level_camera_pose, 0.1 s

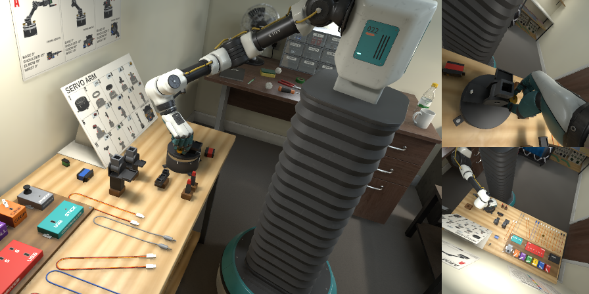R -29 661 956, 1 100 0, 83 -1 -56, 9, tips 15 30 125, 16 63 126, 7 45 62, -10 43 55, -22 42 51. Base. Camera 758, 10 55 83, 99 -17 0
R493665489501600500583499444009t500500500i500500500m500500500r500500500l500500500 B500500500

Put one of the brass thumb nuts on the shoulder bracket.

R493666489500600500583499444000t500501499i500499499m500500502r500500501l500499501
